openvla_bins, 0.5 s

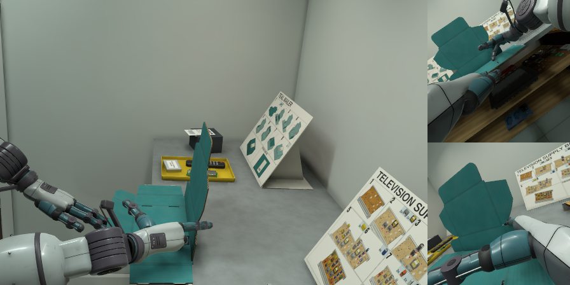R -120 239 1138, -5 21 98, 99 -9 7, 119, tips 110 -32 111, 35 167 131, 6 63 150. L -407 258 1192, 8 95 31, -100 8 0, 33, tips 72 -128 92, 38 -177 119, 7 -186 130. Base. Camera 1439, 8 -95 -31

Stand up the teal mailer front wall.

128 128 128 128 128 128 254 128 128 128 128 128 128 129 126 127 167 101 124 128 128 128 78 128 128 128 128 128 128 127 126 126 128 128 128
